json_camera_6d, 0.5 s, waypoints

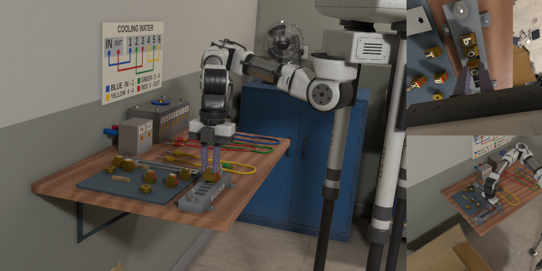R 17 83 1265, -5 97 25, 94 13 -31, 17. Base. Camera 470, 6 -97 -25
{"arm": {"position": [0.017, 0.083, 1.265], "rotation": [0.332, -0.222, 0.917, 0.942, 0.129, -0.310], "gripper": 0.017}, "base": [0.000, 0.000, 0.000]}

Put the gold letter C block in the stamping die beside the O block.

{"arm": {"position": [0.017, 0.089, 1.268], "rotation": [0.347, -0.219, 0.912, 0.937, 0.129, -0.326], "gripper": 0.013}, "base": [0.000, 0.000, 0.000]}
